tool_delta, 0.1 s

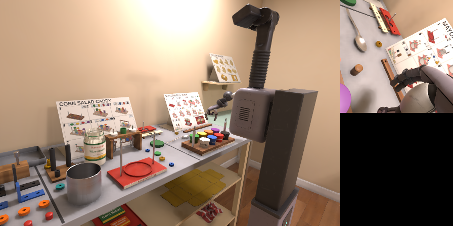R 318 339 1333, 0 100 0, -92 0 39, 40, tips 13 13 105, 20 65 106, 5 65 105, -8 34 55. Base. Camera 1317, 1 23 97, 100 -6 0

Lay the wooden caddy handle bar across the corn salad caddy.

R452544517499499518499t500500500i500500500m500500500r500500500 B500500500
